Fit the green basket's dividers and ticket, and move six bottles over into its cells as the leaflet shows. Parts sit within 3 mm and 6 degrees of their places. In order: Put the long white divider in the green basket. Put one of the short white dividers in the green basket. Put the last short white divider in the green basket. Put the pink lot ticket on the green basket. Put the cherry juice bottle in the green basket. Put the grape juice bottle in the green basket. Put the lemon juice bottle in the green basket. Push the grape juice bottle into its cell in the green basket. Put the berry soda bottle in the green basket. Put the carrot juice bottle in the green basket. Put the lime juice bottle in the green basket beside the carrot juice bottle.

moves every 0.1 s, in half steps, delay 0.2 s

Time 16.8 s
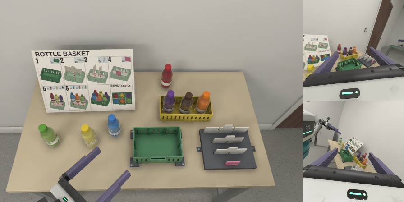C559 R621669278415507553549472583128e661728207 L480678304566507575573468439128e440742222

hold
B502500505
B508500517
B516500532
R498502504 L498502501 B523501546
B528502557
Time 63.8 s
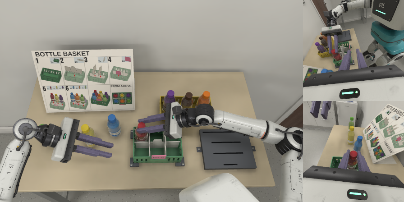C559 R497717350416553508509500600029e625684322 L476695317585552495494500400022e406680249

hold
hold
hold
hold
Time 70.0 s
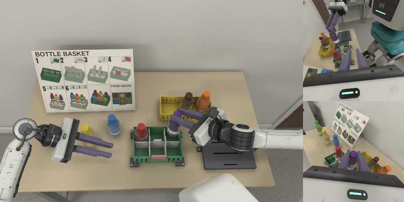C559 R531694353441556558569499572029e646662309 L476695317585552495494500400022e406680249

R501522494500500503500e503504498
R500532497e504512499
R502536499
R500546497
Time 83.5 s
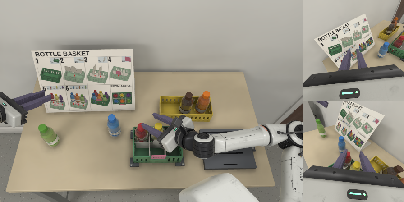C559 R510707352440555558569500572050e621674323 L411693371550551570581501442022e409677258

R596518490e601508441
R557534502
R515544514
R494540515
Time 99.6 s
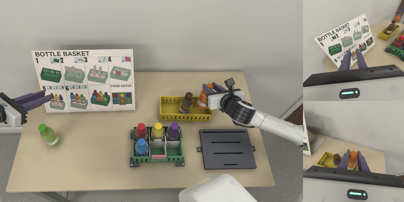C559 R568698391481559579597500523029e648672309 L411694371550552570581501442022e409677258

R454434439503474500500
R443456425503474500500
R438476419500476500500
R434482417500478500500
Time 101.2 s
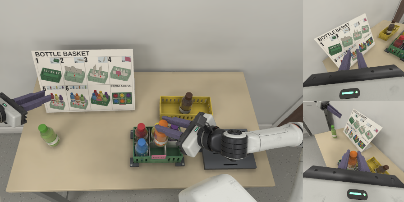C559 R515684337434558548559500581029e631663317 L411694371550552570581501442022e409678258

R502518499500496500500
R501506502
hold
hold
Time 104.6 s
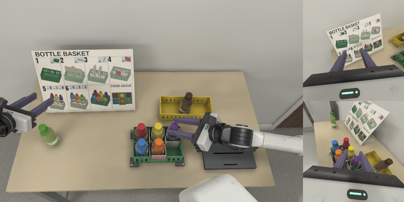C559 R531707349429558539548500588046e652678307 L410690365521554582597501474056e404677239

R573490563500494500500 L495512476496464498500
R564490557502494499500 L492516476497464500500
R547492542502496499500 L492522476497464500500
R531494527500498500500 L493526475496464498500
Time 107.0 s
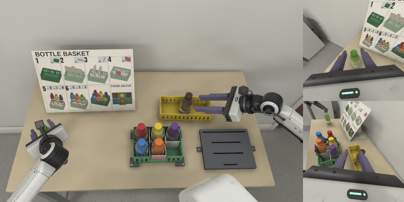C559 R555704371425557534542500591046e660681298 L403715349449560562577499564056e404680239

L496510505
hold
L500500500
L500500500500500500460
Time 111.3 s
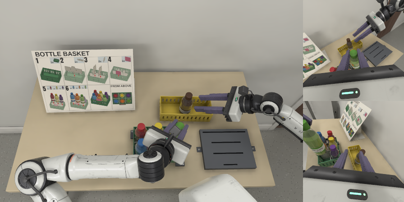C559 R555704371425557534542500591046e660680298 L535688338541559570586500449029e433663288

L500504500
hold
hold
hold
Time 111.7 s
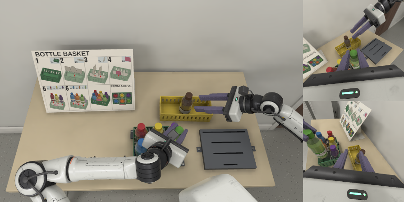C559 R555704371425557534542500591046e660680298 L535694337543559568584500446029e432666288

L499510496502500499500
L498522494
L498530494
L499536498
L500544500
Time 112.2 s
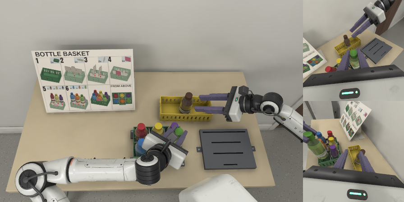C559 R555704371425557534542500591046e660680298 L535696337544559568584500446029e431668288

L499548498
L499554498
L499558498e497532500
L500548500e500524500
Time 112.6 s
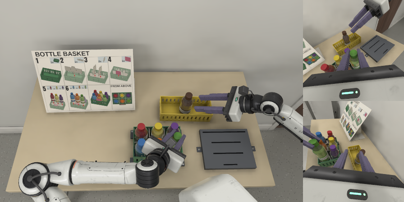C559 R555704371425557534542500591046e660680298 L535707336544558568584500446029e431676289

L500536500e498518501
L500522497e499512498
L499512498500500500517
L500504500
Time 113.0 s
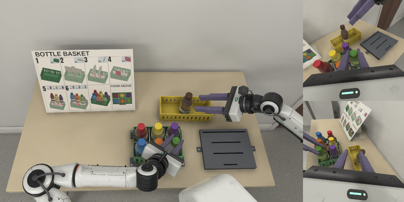C559 R555704371425557534542500591046e660680298 L535717336544559568584500446029e430681289

hold
hold
hold
hold
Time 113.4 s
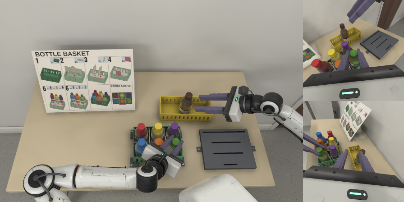C559 R555704371425557534542500591046e660680298 L535718336544558568584500446032e430681288

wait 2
L500486500
L500468500500502500500
L493444500500504500500
L483424501502508499500
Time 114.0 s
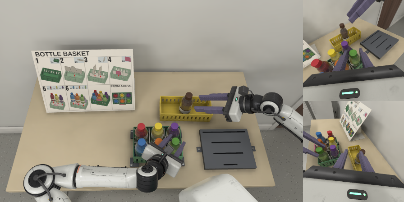C559 R555704371425557534542500591046e660680298 L535716336544558568584500446046e430679288

L469418499500514500500
L453416498500520500500
L445416497502524499500
L439420496502524499500
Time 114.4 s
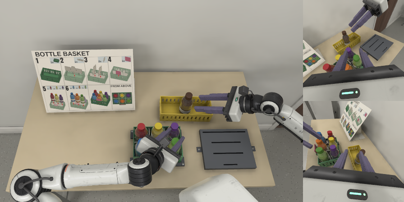C559 R556704371425557534542500591046e660680298 L531702336548558566581500441046e425673283

L436424496500526500500
L434428492500526500500
L430432490499526498500
L428436492499526498500
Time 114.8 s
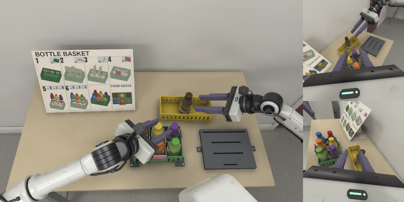C559 R555704371425557534542500591046e660680298 L516682335561558555567501425046e412670264

L430444490502526499500
L436454491502522499500e493498480
L451468492500516500500
L469482496498510501500
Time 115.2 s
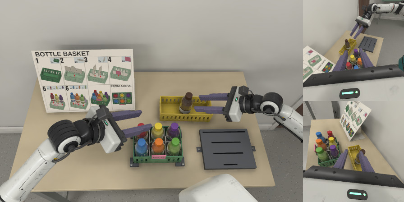C559 R555704371425557534542500591046e660680298 L501669334570557544553500415046e410671259

L486494498
L497500500501502502500
hold
hold
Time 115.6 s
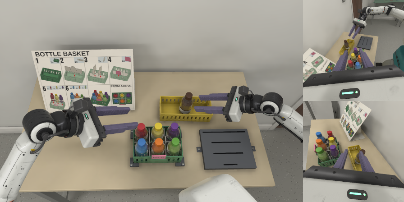C559 R555704371425557534542500591046e660680298 L494664333573557537546500411046e409671258

hold
hold
hold
hold
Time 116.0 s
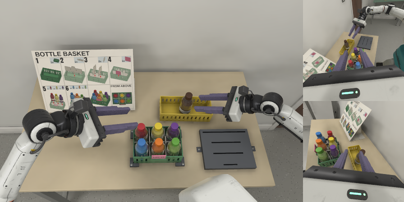C559 R555704371425557534542500591046e660680298 L494664333573557538545501411046e409671258

hold
hold
hold
hold
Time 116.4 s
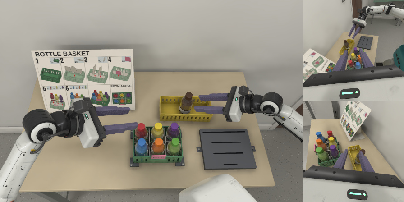C559 R555704371425557534542500591046e660680298 L494664333573557538545501411046e409671258

done
